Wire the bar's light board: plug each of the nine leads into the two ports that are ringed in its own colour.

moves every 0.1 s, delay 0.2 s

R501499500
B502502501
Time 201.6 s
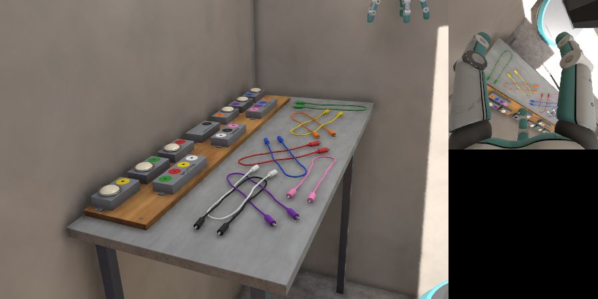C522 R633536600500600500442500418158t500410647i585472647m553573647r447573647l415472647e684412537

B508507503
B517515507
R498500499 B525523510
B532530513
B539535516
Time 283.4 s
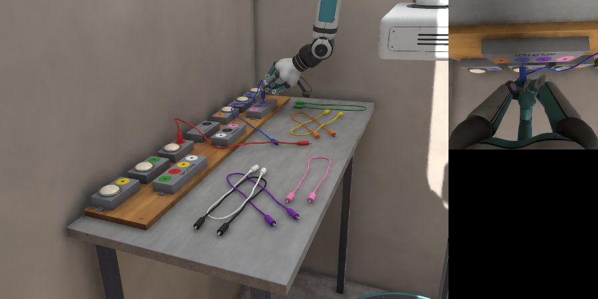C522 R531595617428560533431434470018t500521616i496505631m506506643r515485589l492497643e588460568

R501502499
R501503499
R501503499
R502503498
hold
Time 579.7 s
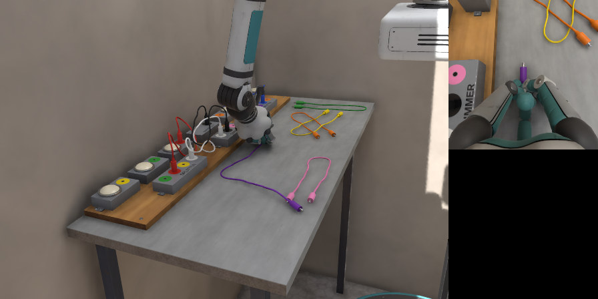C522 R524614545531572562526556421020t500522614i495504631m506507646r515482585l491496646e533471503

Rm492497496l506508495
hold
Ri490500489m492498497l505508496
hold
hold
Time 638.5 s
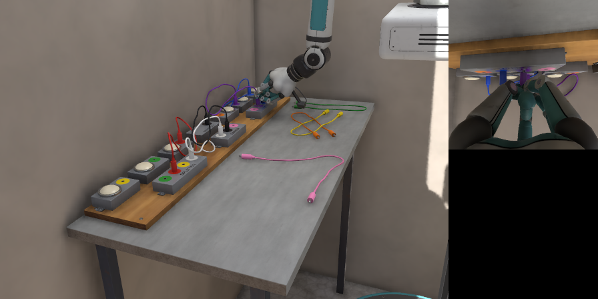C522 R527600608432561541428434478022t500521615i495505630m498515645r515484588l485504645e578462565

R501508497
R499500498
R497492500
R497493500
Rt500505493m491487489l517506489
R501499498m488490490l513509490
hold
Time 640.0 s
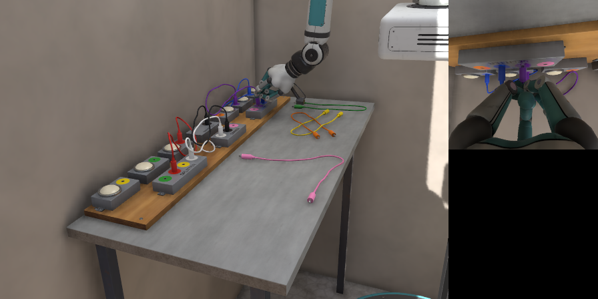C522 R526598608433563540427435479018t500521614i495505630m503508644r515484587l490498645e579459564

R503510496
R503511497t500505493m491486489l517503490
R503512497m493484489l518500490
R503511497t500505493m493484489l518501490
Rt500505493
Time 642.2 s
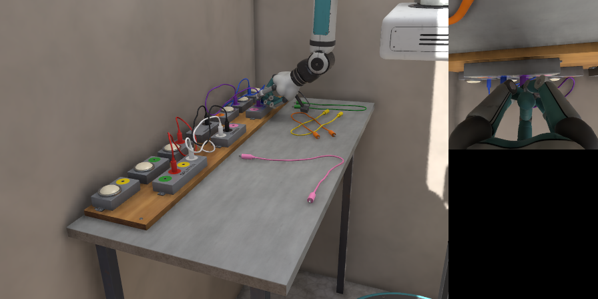C522 R529603605431560541429434477027t500520615i495505629m494521645r515484587l481512645e579465567

R490484507m494481489l519499490
Rm488490490l513508491
hold
hold
hold
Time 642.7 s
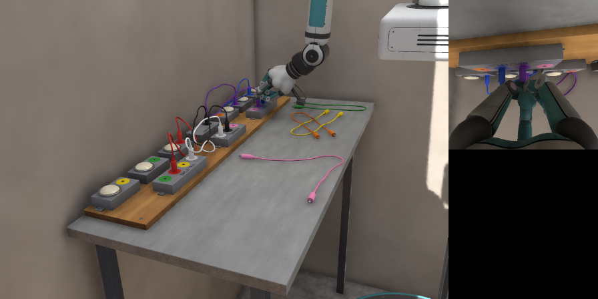C522 R526599607433563540427435479018t500521614i495505630m504507644r515484587l491498645e579460564

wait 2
R500502499
R501507497
R503511496
R503514497
R503517498m491487490l516504491
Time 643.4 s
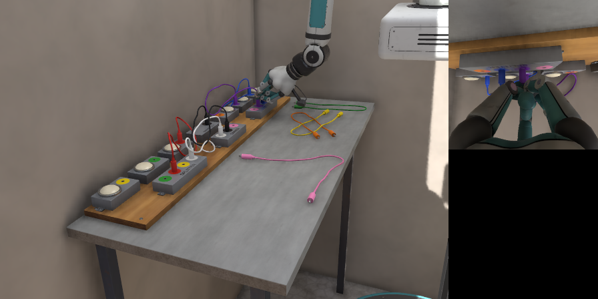C522 R527600607433563540427435479019t500521614i495505630m501510644r515484587l488501645e578461564

R503518498m491485490l516503491
R502516498
Rt500505492
hold
hold
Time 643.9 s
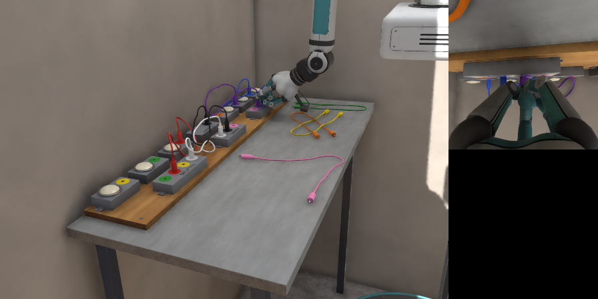C522 R529603606432560541428434478027t500521613i495505631m494522645r515484588l481513645e579465567

R493496504
R488484508
R489485508
R494492504t500505494m488491491l512509492
Rl509513492
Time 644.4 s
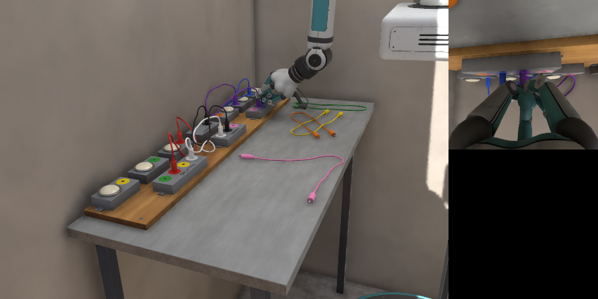C522 R527600607433562540427435479021t500521613i495505630m500513645r515484587l487504645e579462565

Rm485496492
Rt500505495m501503499l496499500
Ri489500488m505507500l492497500
Rt500504494i489500488
Ri489500488m504507500l493498500
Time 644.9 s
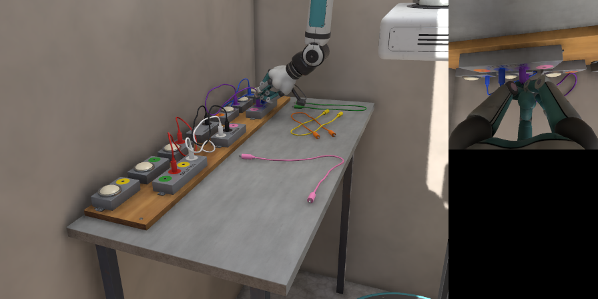C522 R526599607433563540427435479019t500521614i495505631m504510644r515484588l488499645e578460564

Rm503501501l500499501
Rm501498502l504499501
Rm500495501l505499501
R500499500t500505495m500496501
hold
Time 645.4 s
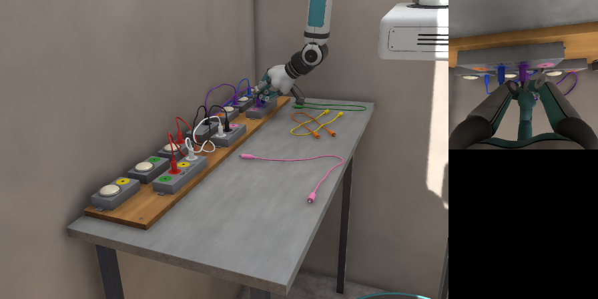C522 R526599608433563540427435479024t500521614i495505630m508515646r515484587l483496646e578460564

Rm500499501
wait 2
Rt500504493
hold
R499498500
R498496501t500504494
Rt500504495
hold
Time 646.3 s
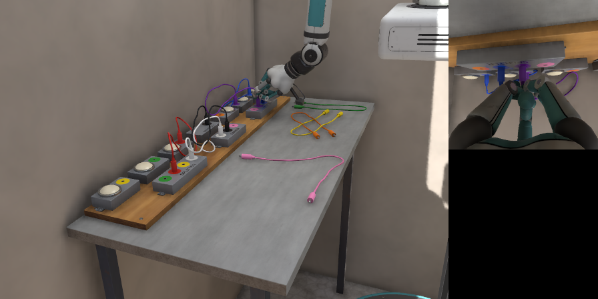C522 R525598608433563540427435479022t500521614i495505630m508511647r515484587l486496646e578460564

hold
Rt500505494
Rm490486490l515504492
Rt500504494
Ri490500489m491487490l515504491
Rm490487489l515505489
hold
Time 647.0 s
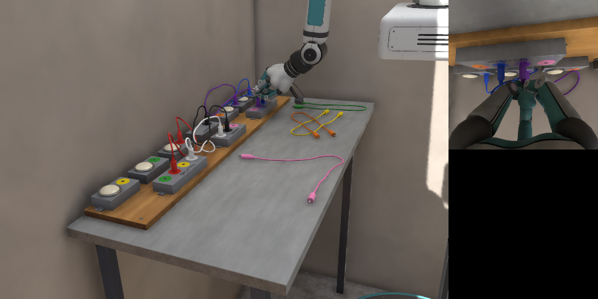C522 R525598608433562540427435479018t500521614i495505631m505507644r515484588l491497644e578459564

Ri490500489l515506489
Rt500505495i490500489
Ri490500489
hold
hold
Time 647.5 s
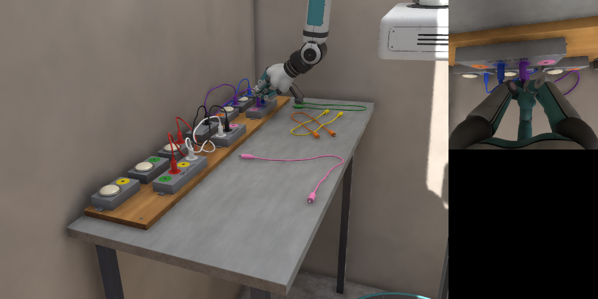C522 R525598608433562540427435479018t500521615i495505630m505506644r515484587l492496644e578459564

hold
R502504499
R503508498
R504511497
R504514497
R505520496
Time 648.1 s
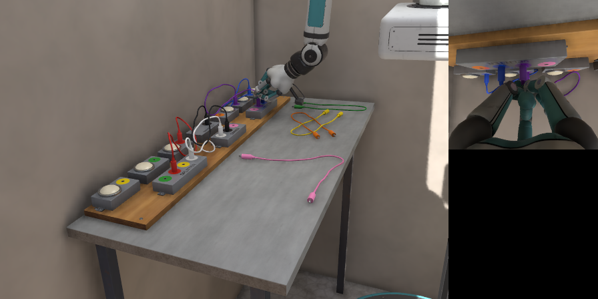C522 R525599608433562540427435478019t500521615i495505630m504508644r515484587l491498644e578460564

R507525495
R505523496
R502519497t500503495
R499517499
hold
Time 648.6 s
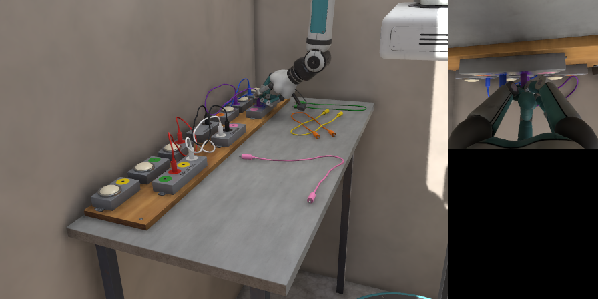C522 R527602607432560541428434477025t500522613i495507628m498518645r516484587l486508643e578465566

R499516499
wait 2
R498508500
R498500500
R496494501
R495489501
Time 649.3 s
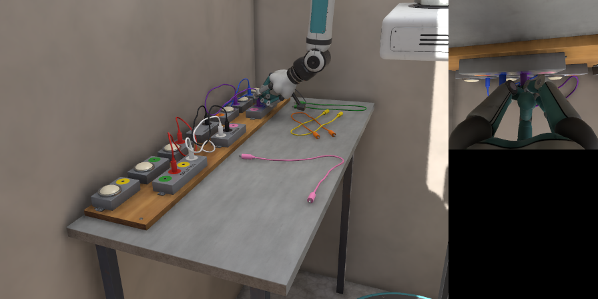C522 R526602608432561541428434478024t500521613i495505629m499517645r515484587l486507643e578464566

R497491501
hold
Rt500505494
Rt500505494
Rt500505495
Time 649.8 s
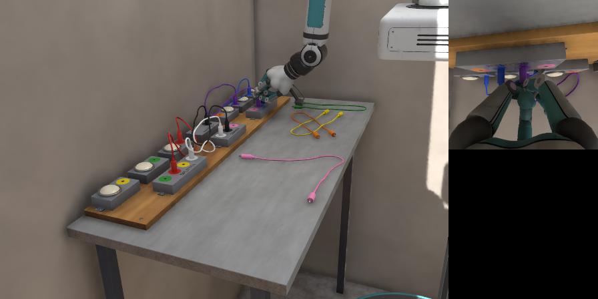C522 R525599608433563540427435479019t500520614i495503630m504509645r515484587l490498644e578460564

R501499499
hold
hold
Rt500504493
hold
Rt500504495i493501496m495492493l508502495
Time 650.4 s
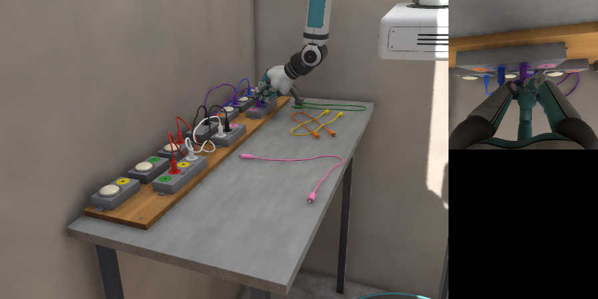C522 R525599608433562540427435479019t500521614i496503631m504509645r515484588l490498644e578460564

Rt500505494i488503486m505507500l496498502
Rt500505494i489503487
Rt500505494i489503487m505507500
Rm503503501l499499501
Ri489501488m500499502
Rm499496501
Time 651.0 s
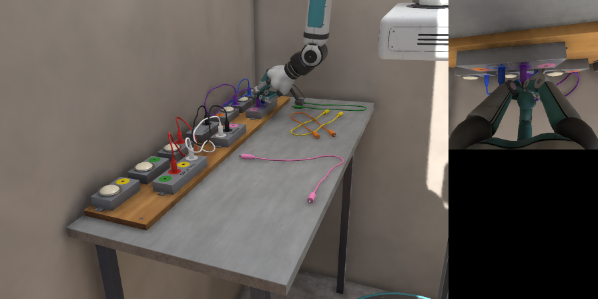C522 R525599608433563540427435479024t500521615i495504630m509515644r515484587l487496646e578460564

Rt500504494m499496501
hold
hold
hold
R503497497501499499500t500504495
R505496496502498498500
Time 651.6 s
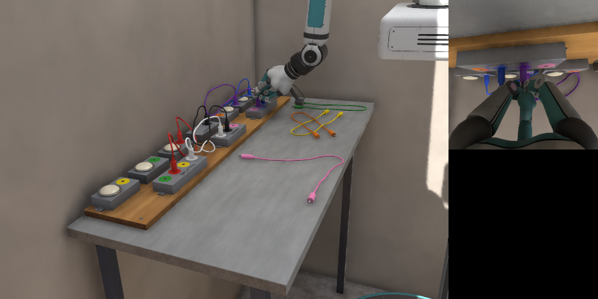C522 R525599608433563540427435479023t500521614i495504630m509512646r515484587l486496647e578460564

R504496497t500504495
hold
hold
hold
Rt500504494i491500492m494492498l509503497
Ri490501489m490487491l516505490
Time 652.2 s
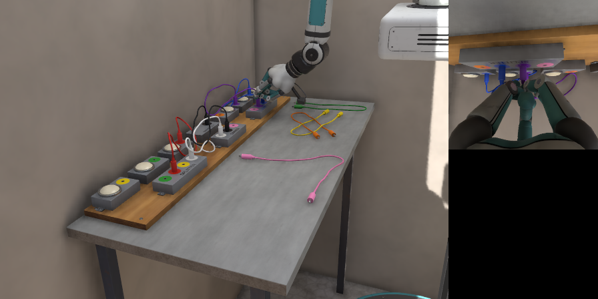C522 R526598607433563540426437477022t500521614i495504631m509512646r515484587l486496647e579459564

Rm490486490l516505490
Rm490487489l516506489
Rt500504495m489488489l515508489
Ri490500489m488489489l514508489
Rt500504495
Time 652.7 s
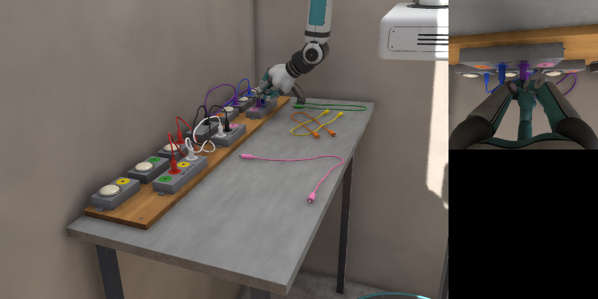C522 R526598607433563540426437477018t500521614i495505630m506505644r515484587l493496644e579459564

Ri490500489
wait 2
R501502498
R501504498
R502507498
R502510498
R503512498
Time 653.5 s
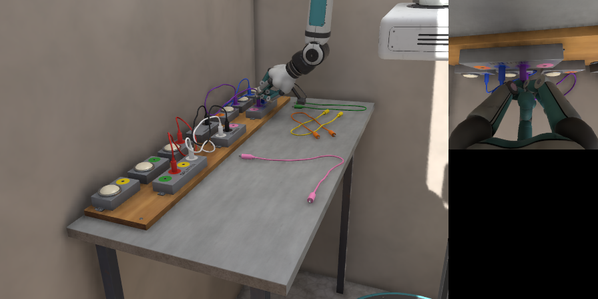C522 R526598607433563540426437476018t500521614i495505630m505506644r515484587l492497644e578459564

R503514498l517504488
R504517498l518504489
R504519498l519502488
R502517498499500498500t500504494
hold
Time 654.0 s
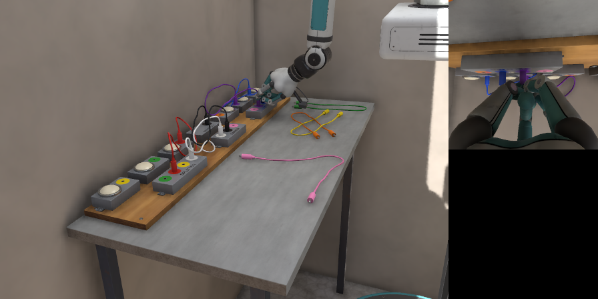C522 R528601606432561541427436476022t500521613i495505630m500514645r515484587l487504645e579462565

hold
hold
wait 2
R498507501
R496501501
R494497502
